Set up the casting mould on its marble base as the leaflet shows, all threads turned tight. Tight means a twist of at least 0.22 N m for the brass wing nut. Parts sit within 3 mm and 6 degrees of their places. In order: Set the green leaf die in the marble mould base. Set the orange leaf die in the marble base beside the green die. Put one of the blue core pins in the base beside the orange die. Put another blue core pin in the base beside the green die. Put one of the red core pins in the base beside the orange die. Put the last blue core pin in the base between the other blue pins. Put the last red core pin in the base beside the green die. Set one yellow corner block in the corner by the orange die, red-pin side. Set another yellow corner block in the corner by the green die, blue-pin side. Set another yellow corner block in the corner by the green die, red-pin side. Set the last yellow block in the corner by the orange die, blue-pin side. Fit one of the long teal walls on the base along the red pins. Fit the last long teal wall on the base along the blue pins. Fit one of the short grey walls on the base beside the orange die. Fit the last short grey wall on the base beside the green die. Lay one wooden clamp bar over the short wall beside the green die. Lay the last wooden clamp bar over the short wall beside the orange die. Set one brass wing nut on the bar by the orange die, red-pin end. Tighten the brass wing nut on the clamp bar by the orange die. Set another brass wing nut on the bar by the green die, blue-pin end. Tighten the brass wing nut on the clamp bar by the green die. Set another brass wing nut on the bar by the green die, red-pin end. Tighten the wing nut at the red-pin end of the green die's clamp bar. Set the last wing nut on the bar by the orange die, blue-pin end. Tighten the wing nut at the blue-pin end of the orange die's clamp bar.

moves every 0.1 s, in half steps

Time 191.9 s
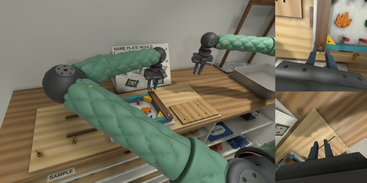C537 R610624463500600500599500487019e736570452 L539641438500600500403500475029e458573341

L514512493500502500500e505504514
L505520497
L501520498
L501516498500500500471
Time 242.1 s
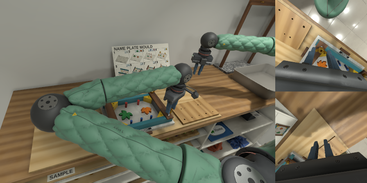C537 R610624463500600500599500487019e736570452 L559639391500600500428500430038e450592330

hold
L502496499500500500500
hold
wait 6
L501500498500498500500
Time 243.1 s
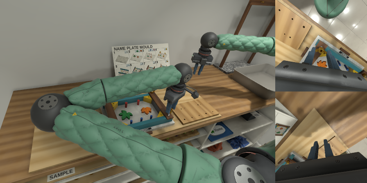C537 R610624463500600500599500487019e736570452 L559639391500600500428500430038e450592330

L501504498500496500500
L501508498500496500500
L500508500
L502508501
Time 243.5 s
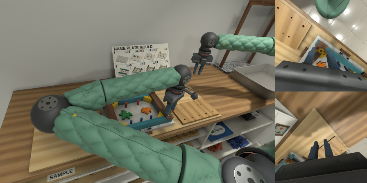C537 R610624463500600500599500487019e736570452 L558641391500600499430500429038e449593330

L502508499
L502506499
L501506498
L501506498
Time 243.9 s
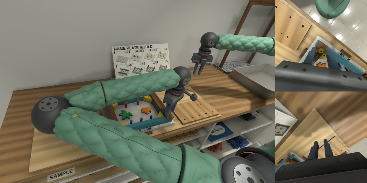C537 R610624463500600500599500487019e736570452 L558643391500600500430500429038e449594330

hold
L502496499
hold
hold
hold
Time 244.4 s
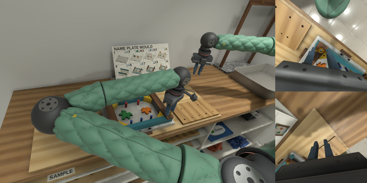C537 R610624463500600500599500487019e736570452 L558643391500600500430500429038e449595330

hold
hold
L502496499500546500500
L502496499500592500500
L502496499500610500500e500516506
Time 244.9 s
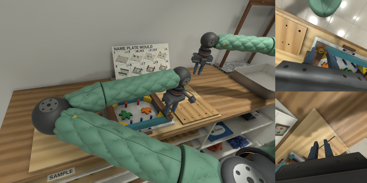C537 R610624463500600500599500487019e736570452 L558643391500600500411500455038e449596330

L502496499500612500500
L502496499500612500500
L502496499501612498500e499516502
L502496499501612498500
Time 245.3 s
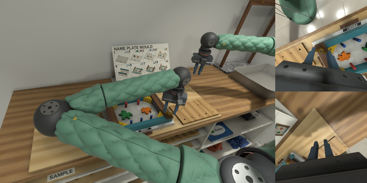C537 R610624463500600500599500487019e736570452 L558643391500600500407500536038e449599331

L501496498500606500510
L501496498500566500508
L501496498500522500500
hold
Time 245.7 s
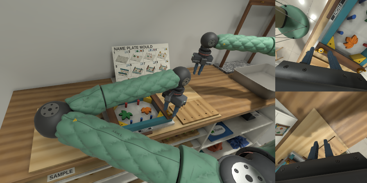C537 R610624463500600500599500487019e736570452 L558643391500600500435500576046e449601331

L506498502
L518498511500500500500
L528498520e519494544
L526498519e516496540
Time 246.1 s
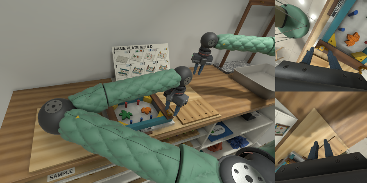C537 R610624463500600500599500487019e736570452 L561643393500600500436500577046e451600336

L516498510
hold
L502496499
L501496498500500500460
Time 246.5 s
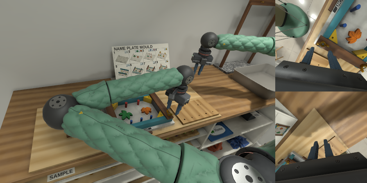C537 R610624463500600500599500487019e736570452 L563643395500600500435500576046e452600338

L502498499500500500460
L502498499500500500460
L502498499500500500460
hold
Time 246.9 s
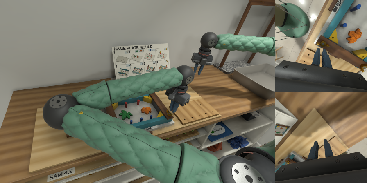C537 R610624464500600500599500487019e736570452 L563643395500600500436500576008e452600339

hold
L502496494
L507498473502494501500
L508498453502488501500
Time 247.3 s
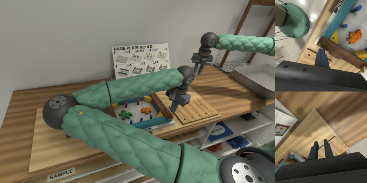C537 R610624464500600500599500487019e736570452 L564643393500600500434500575000e452600338

L487498449500484500500
L463496459500484500500
L446498484500484500500
L445498512500484500500
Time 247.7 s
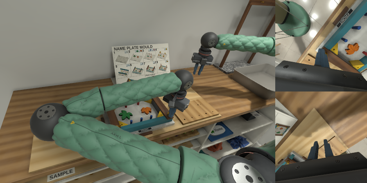C537 R610624463499600500599500487019e736570452 L559643385500600501427500568000e448600326

L463498538498484499500
L488498555498484501500e505500526
L519498555499484502500e518494558
L543498540502484501500e527494571
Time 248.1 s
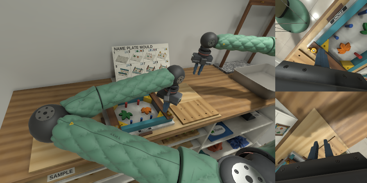C537 R610624463500600500599500487019e736570452 L553643394500600499419501559000e448600329

L557498511502484501500
L557496482502484501500
L538496456502484501500
L515498442500484500500
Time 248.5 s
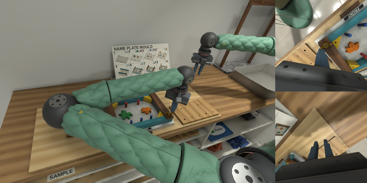C537 R610624464500600500599500487019e736570452 L564643393500600500412499547000e452598338

L484498444500484500500
L459498458500484500500
L448498486498484499500
L446498515498484499500
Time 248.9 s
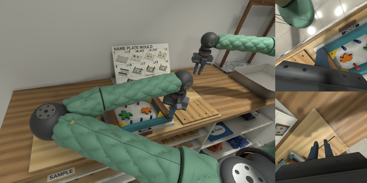C537 R610624463499600500599500487019e736570452 L559643385500600501408499538000e448599326

L462498542500484500500
L489498555500484500500e506500524
L521498553500484500500
L546496539502484501500
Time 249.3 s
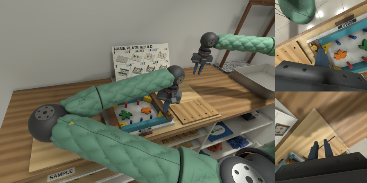C537 R610624463500600500599500487019e736570452 L553643394501600500404501527000e448599329

L558496509502484501500
L557496480500484500500
L539496454500484500500
L513498443500484500500
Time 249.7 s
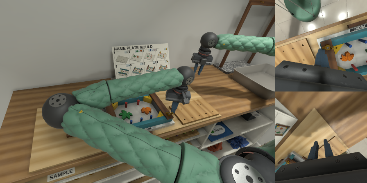C537 R610624464500600500599500487019e736570452 L564643393500600500401500513000e452598338

L481498445500484500500
L457498460500484500500e475504429
L447498490500484500500e475506431
L448498517500484500500e486506453
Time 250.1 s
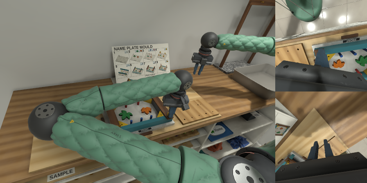C537 R610623463500600500599500487019e736570452 L559643385500600500400500503000e448598325

L466498543500484500500e496508491
L491498556500484500500
L522498551499484502500
L546498537499484502500
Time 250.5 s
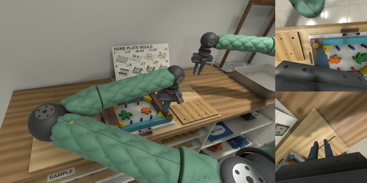C537 R610624464500600500599500487019e736570452 L554644395500600500401500489000e449598329

L559498505502484501500
L556496478502484501500
L535496453500484500500
L509498442501484498500
